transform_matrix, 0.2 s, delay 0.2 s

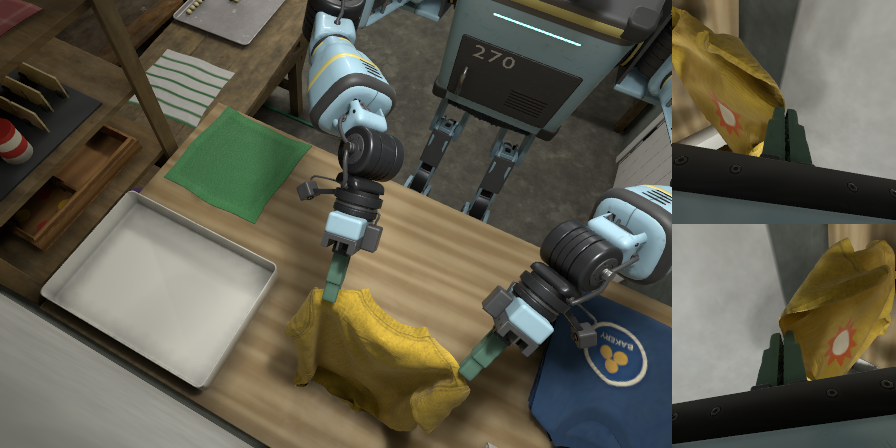R 765 -104 368, 80 15 -58, -59 0 -81, 2. L 769 114 368, 78 -25 -58, 60 0 80, 2. Base. Camera 961 -24 991, -43 -18 -89, -47 88 4
right matrix: 0.125 -0.590 0.798 0.765 -0.988 -0.004 0.151 -0.104 -0.086 -0.808 -0.584 0.368; gripper: 0.002
left matrix: 0.199 0.597 0.777 0.769 0.969 -0.003 -0.246 0.114 -0.145 0.802 -0.580 0.368; gripper: 0.002
base: 0.000 0.000 0.000

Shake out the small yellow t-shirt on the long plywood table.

right matrix: 0.114 -0.671 0.732 0.695 -0.988 -0.002 0.152 -0.106 -0.101 -0.741 -0.664 0.295; gripper: 0.003
left matrix: 0.182 0.676 0.714 0.701 0.970 -0.005 -0.242 0.115 -0.160 0.737 -0.657 0.297; gripper: 0.000
